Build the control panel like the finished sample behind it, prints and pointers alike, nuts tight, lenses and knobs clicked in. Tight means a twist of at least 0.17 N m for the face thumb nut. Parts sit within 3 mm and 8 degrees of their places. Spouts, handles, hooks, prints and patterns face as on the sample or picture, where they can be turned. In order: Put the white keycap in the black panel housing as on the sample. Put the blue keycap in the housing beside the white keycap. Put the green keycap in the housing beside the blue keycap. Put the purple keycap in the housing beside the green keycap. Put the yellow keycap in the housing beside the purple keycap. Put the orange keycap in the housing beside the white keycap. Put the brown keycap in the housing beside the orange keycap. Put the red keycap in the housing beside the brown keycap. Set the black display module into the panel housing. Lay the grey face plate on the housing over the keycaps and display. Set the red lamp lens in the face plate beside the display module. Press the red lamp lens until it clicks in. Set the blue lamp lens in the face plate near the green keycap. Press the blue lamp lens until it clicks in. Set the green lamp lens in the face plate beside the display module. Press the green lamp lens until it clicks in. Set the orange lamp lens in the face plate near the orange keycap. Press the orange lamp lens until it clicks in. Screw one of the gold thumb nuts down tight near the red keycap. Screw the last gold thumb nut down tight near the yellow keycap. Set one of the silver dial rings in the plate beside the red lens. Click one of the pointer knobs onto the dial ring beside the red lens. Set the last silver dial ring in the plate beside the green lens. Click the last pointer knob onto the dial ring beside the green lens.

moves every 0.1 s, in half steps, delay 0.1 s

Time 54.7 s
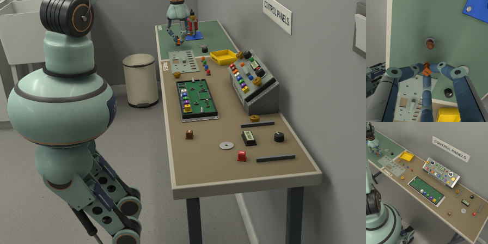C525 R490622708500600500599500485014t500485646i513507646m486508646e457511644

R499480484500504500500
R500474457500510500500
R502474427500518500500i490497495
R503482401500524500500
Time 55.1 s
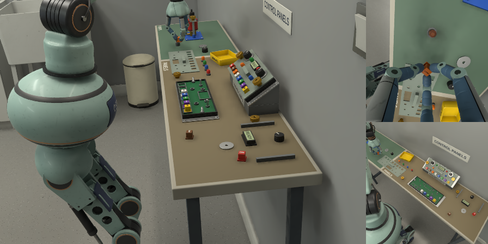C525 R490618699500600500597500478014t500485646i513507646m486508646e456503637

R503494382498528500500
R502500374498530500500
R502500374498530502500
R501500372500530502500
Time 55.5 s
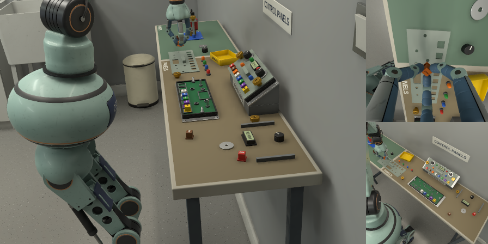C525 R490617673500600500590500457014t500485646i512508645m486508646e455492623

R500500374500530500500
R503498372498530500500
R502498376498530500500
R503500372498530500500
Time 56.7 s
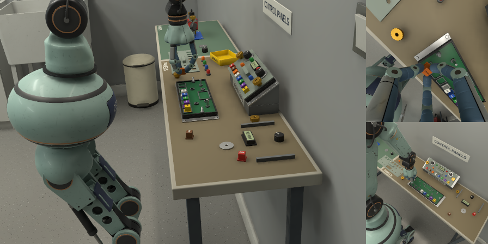C525 R492617590500600501542501409014t500485646i513508646m486509646e450478585

R502522415498520502500
R503524445496512499500
R503518472496506499500
R502510490
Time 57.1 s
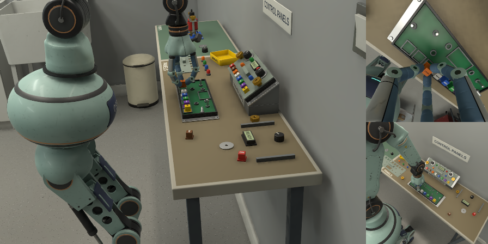C525 R492621577500600500532500405014t500485646i513508646m486509646e454480580

hold
hold
hold
R500504500495500495500
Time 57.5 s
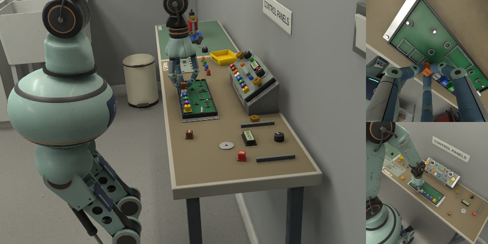C525 R492622577500600500532500405014t500485646i513508646m486509646e455481580

R498508500488500487500
R496510501485500483500
R496508501487500483500
R497508504491500486500
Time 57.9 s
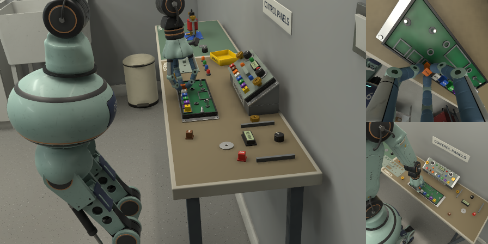C525 R492624577510599490532487406014t500485646i513508646m486509646e454480582

R496504507
R496502507
R498502500501500504500
R501502496506500509500t500505498i489497495m510494495
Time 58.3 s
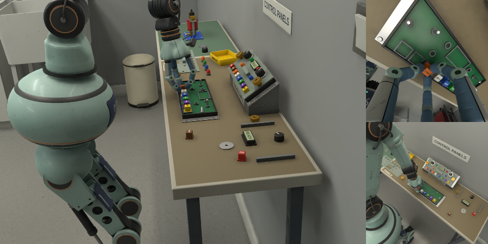C525 R491624578512599489532485406014t500486646i513508646m486509646e455480583

R503504496510502512500m511494494
R505504497512500513500t500503498i491498496m509495495
R505502497512500513500
R505502497512500513500
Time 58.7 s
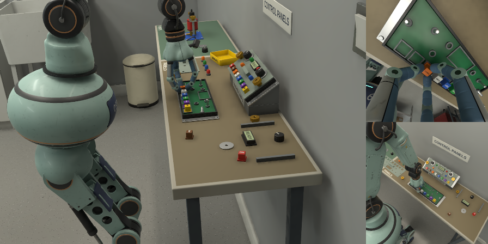C525 R492625577503600497532496405015t500485645i512508646m486509646e457482581

hold
hold
hold
R500500500502500500500t500503499i494498498m507497497
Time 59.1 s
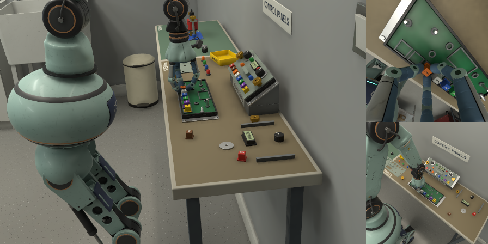C525 R492625577500600500532500405015t500485645i512508646m486508646e458482580

Rt500501500i499500500m502499500
Rt500498500i501501500m499501500
Rt500496500i503502500m497502500
R500492500t500493500i507504500m494503500
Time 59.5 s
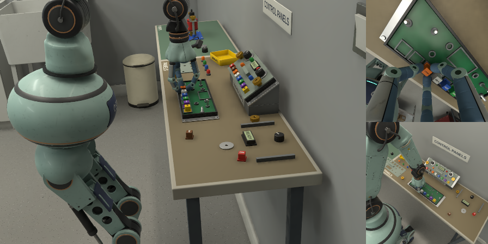C525 R492625577500600501532501405018t500483646i514509646m484509646e458482579

R500480498t500486500i514508500m486508500
R501464486t500488501i512506501m490506501
R500452467498502500500
R503462433498506500500m498501500
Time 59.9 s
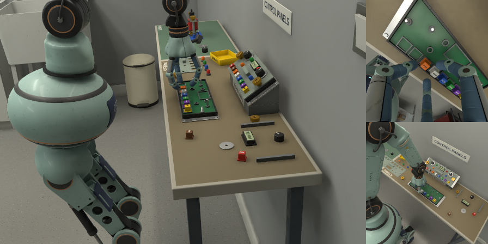C525 R492618574500600500532500405045t500470646i526515647m473516647e451479579

R505480403500508500500
R506492379500510502500t500499500
R506498367500512502500
R507500361498512500500
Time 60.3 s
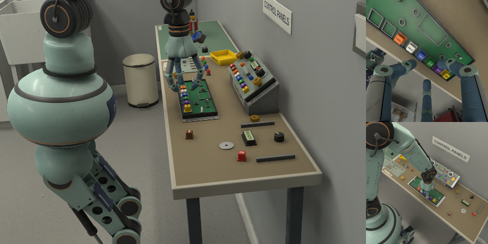C525 R493615550500600501525501403047t500468647i527516647m473516646e451479570

R505502360498510500500
R505504358498510502500
R506508365498512502500
R505520381498510500500
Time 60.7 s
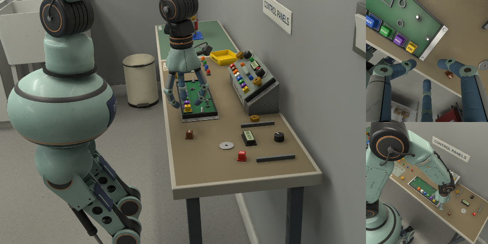C525 R495616520500600501516501401047t500468647i527516647m473516646e455485555

R504530405498508500500
R503528442
R502520470
R500510490
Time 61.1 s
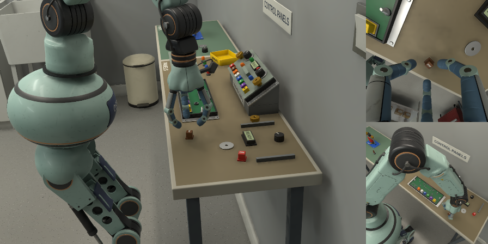C525 R496621506500600501513501401047t500468647i527516647m473516646e459491546

hold
hold
hold
R500510498500502500500t500506500i495497500m505497500
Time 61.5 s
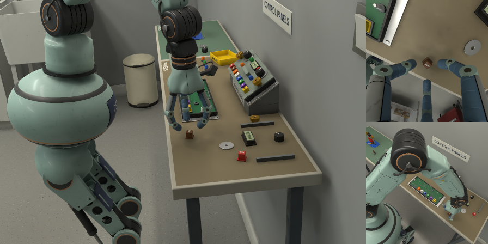C525 R496621506500600500513500401047t500468647i527516647m473516646e459491546

R500520498500504500500t500512500i489494500m510494500
R500526500t500512500i489494500m510494500
R500526500500502500500t500512500i489494500m510494500
R500518500t500502499i497498498m503498499
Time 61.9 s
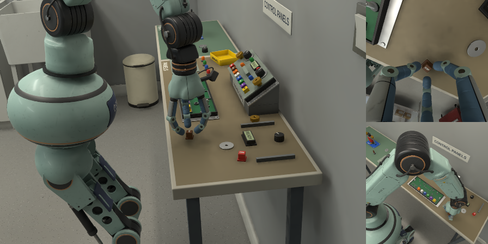C525 R496626505500600501511501401023t500481647i517510647m482510647e461494543

R500510500t500506498i493495497m507496497
Rt500501499i498499499m501499499
R500502500t500505499i495497499m505497499
Rt500507498i491495497m508495497
Rt500508497i489494495m511494495
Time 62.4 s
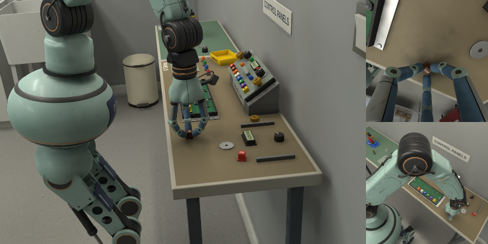C525 R496628505500600500511500401015t500484646i513507646m486508646e462494543

R500496500
R500490500
R498484500
R498478500
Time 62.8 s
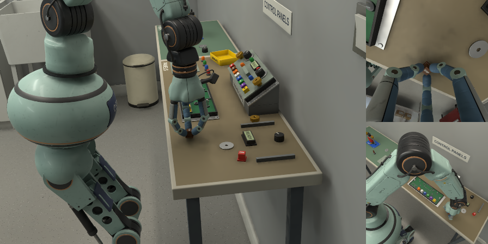C525 R496626505500600500511501401014t500485646i512507646m486508646e461493544

R500480500
R502484500
hold
hold
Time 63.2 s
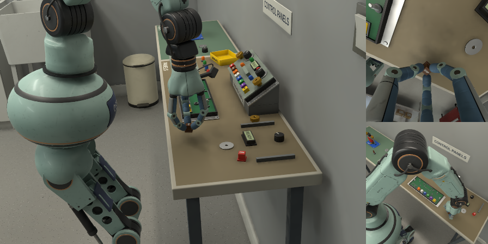C525 R496622505500600500511500401014t500485646i512507646m486508646e460492545

R500500500
hold
R500498500
R499490506
R498480518500498500500
R499464545500496500500
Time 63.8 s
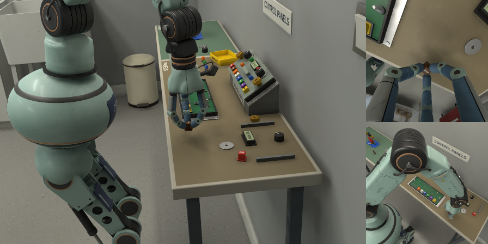C525 R495620507500600500511500401014t500485646i512507646m486508646e458490547

R498454573500494500500
R495464599500492500500
R495480617500488500500
R496492626500488500500
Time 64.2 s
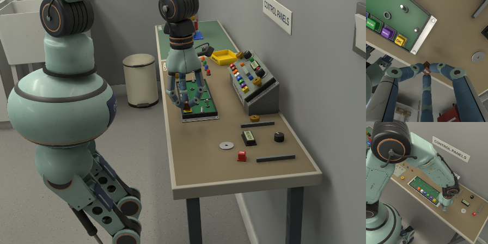C525 R495613527500600500517500402014t500485646i512507646m486508646e452482561

R495498627502488500500
R495502627502488500500
R495502629502488500500
R493500629502490500500
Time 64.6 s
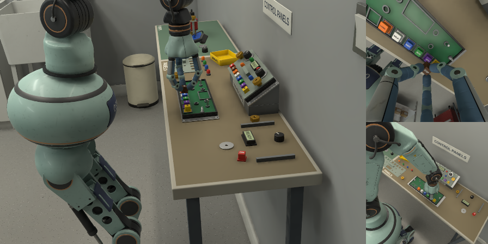C525 R493613555500600499526499404014t500485646i512507646m486508646e448478573

R494502625502490500500
R496508615502490500500
R497518599502490500500
R498532571
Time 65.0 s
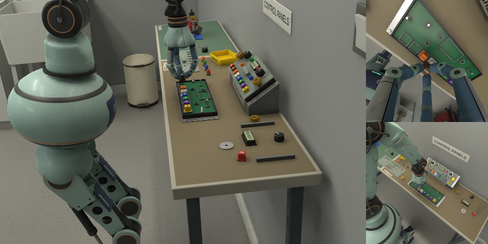C525 R492614579500600499533499406014t500485646i512507646m486508646e447477581

R500542541504496501500
R501534516
R501520504
R500508502
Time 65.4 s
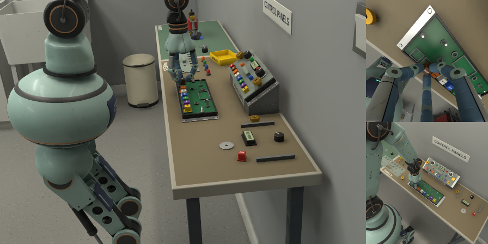C525 R492621584499600500535500406014t500485646i512507646m486508646e454480583

hold
hold
hold
R500504500495500505500
R500508502483500513500
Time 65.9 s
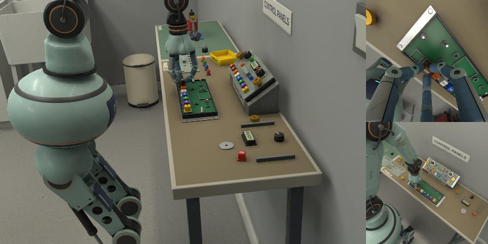C525 R491621584499600500535500406014t500485646i512507646m486508646e455481583

R504510503478500516500
R506510503483500515500
R504506503490500510500
R504502503
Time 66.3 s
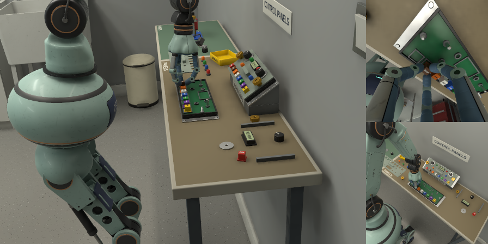C525 R492623585488598487536492407014t500485646i512507646m486508646e461484587

R502502502505500497500
R498504500514500489500
R495504495518500483500
R495504493518500483500
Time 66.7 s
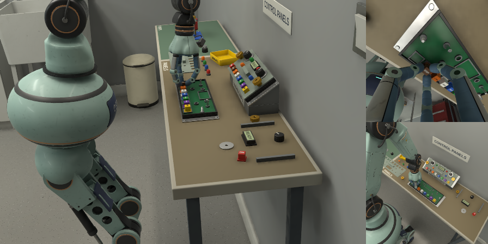C525 R492624585493599493535496407014t500485646i512507646m486508646e459483585

R497502495513500488500
hold
hold
hold
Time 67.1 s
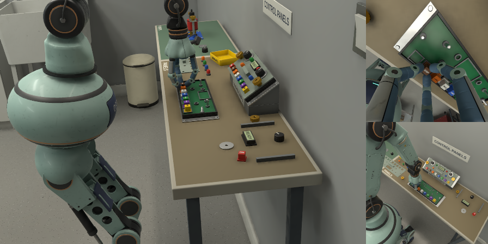C525 R491624584500600500535500406014t500485646i512507646m486508646e457482583

Rt500504499i495498498m505497498
Rt500499500i499500500m501500500
Rt500498500i502501500m498501500
Rt500496500i504502500m497502500
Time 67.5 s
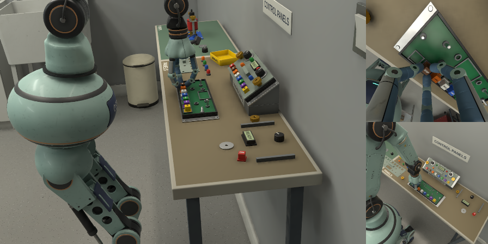C525 R491624584500600500535500406017t500483646i513508646m485508646e457482583

R500492500t500490500i510506500m491505500
R501480496t500486500i514508500m487508500
R503464486500498500500i511506500m490506500
R508454469500496500500
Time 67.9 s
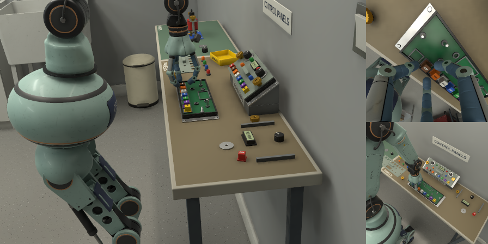C525 R492620583500600500536500407043t500470646i525514646m474515646e453480582

R518462438500492500500
R528478408500488500500
R537492387500486502500
R539500375498484502500
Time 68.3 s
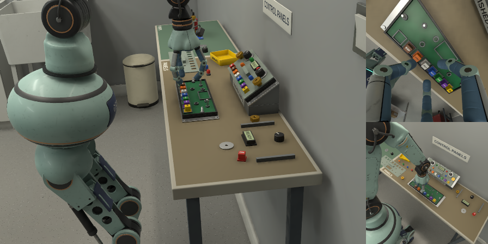C525 R497614565499600501543501410047t500468646i527516646m472516646e451479576

R540502369498482500500
R538500369498482500500
R538500369498484500500
R540500367498484500500
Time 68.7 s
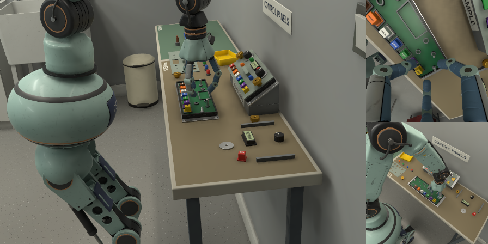C525 R506614537499600501554501416047t500468646i527516646m472516646e458484563

R540502367498482500500
R540502371498482500500
R540502369498482500500
R540502369498482500500
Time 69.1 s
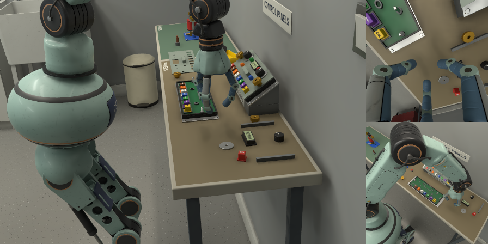C525 R515614509499600501565501424047t500468646i527516646m472516646e465494549

R540504369498484500500
R539510373498484500500
R533524392498486500500
R527534414498488500500
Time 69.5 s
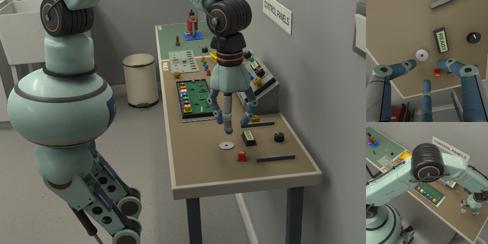C525 R523617482499600501574502432047t500468646i527516646m472516646e471509533

R517530444
R510520471496496497500
R504510491
R502502498498500500500
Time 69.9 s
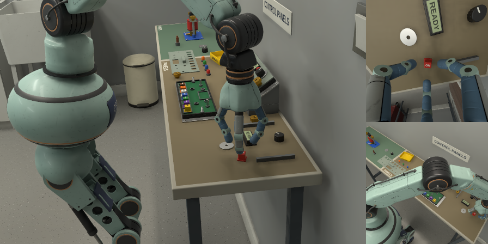C525 R526621474500600500576500435047t500468646i527516646m472516646e473516528

hold
hold
R500510500500490500500t500505500i495498500m505498500
R502522500500478500500t500511500i490494500m510494500
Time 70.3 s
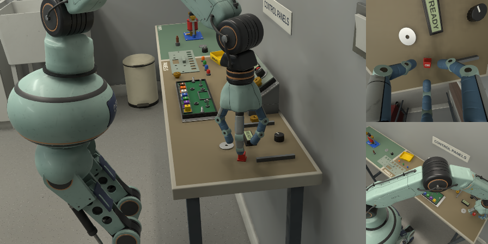C525 R526622474500600500578500437046t500469646i527515646m473516646e473517528

R504528501500474500500t500511500m510494500
R504526501500476500500t500512500i490494500m510494500
R502518500500484500500t500501500i498499500m502499500
R500512502t500504498i494497497m506497497
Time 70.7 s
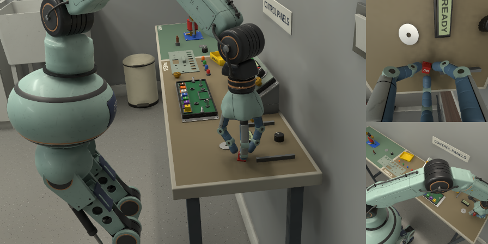C525 R526627474499600500587500451021t500482646i516509647m483509647e474520527

Rt500504500i496498500m504498500
R500502500t500504501i497498501m503498501
Rt500498501i501501501m499501501
Rt500501498i497498497m503498497
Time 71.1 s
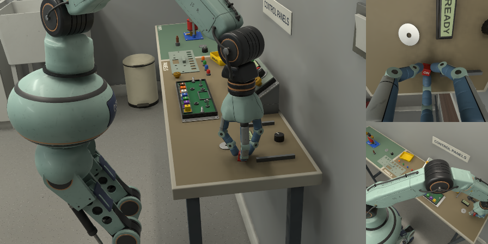C525 R526628474500600500587500451018t500483647i514508647m485509647e475520527

R500496500t500504497i492495495m508496495
R500490500t500505497i493496496m507496496
R500482500
R500478500
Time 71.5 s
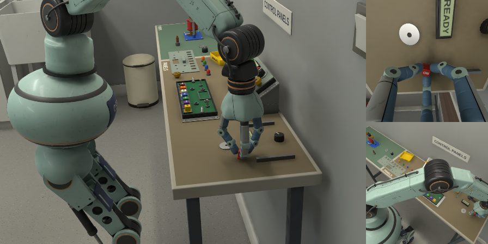C525 R526626474500600500587500451015t500484645i514507645m486507645e474519527

R500480500
R500484500i493497497
Rt500505498m507497497
Ri493496496
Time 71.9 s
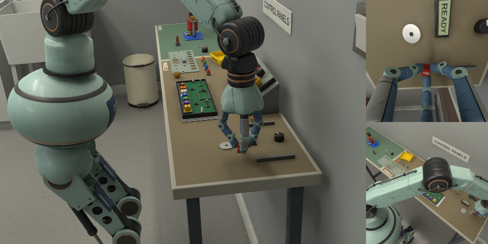C525 R526623474500600500587500451015t500484645i513508645m486507645e473517528

R500500500
Ri492496496
R500498500m507496496
R499492506500502500500
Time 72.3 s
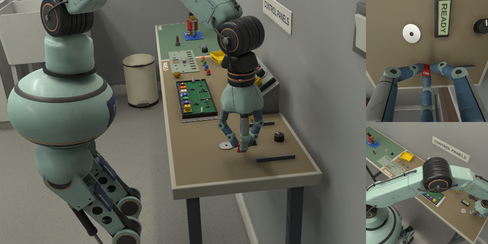C525 R526622474500600500587500451015t500484645i513508645m486507645e473517528

R495480517500506500500
R488464542500514500500
R480454571500522500500
R472464599500528500500
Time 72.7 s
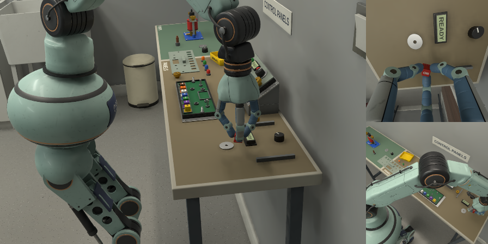C525 R524616483500600500582500443015t500484645i513508645m486507645e470507535

R467482614502534500500
R466492622502538500500
R465498624502538500500
R463500623502538500500m507498497
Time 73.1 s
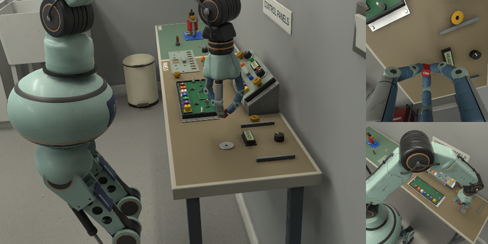C525 R516613509500600500563500423015t500484645i513508645m486507645e465493550

R463500623502538500500
R465500624502538500500
R465500626502538500500
R465500626502538500500
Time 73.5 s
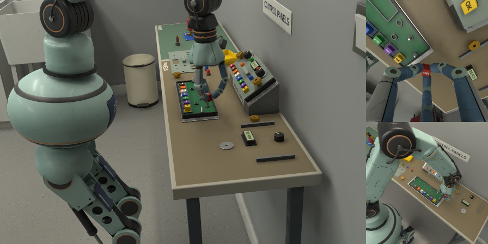C525 R508613536500600499539499408015t500484645i513508645m487508645e458484564

R465500624502538500500
R466500622502538500500
R465500626502538500500
R465500626502538500500
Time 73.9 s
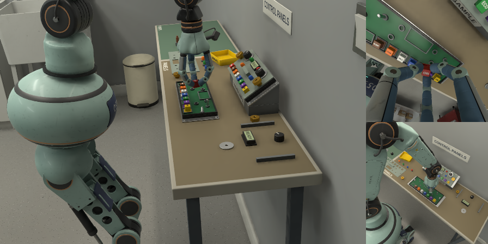C525 R500613563500600499512499401015t500484645i513508645m487508645e452479575

R465502624502538500500
R470508612502534500500
R475516595502530500500
R483530564502520500500
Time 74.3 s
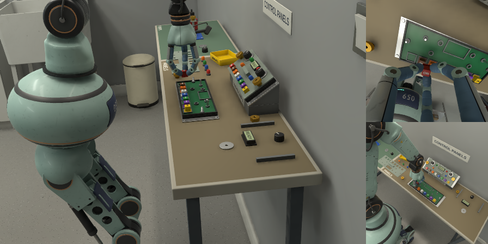C525 R493615587500600499486499401015t500484645i513508645m487508645e448477584

R491540537504512501500
R499534516
R501520506
R500508502500500500500
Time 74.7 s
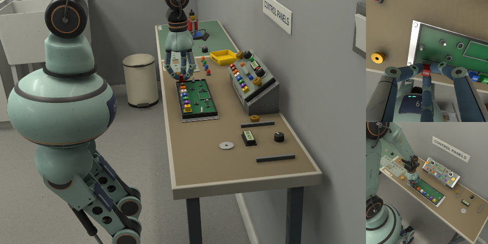C525 R492622592500600500481500402015t500484645i513508645m487508645e454480586

hold
hold
hold
R500504498495500495500
R498508498488500487500
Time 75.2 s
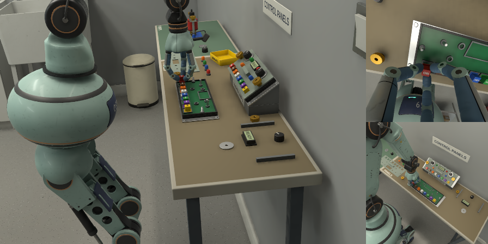C525 R491622592500600499480499402015t500484645i513508645m487508645e455481586

R496510499485500483500
R497508504485500483500
R497506506491500486500
R497504506
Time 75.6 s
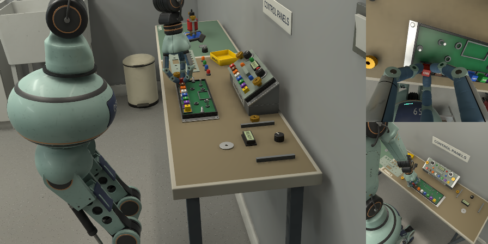C525 R491624592512599489480492402015t500484645i513508645m487508645e454481590

R495502503
R498504500505502507500
R503504496509500514500
R505504495513500517500m507497497
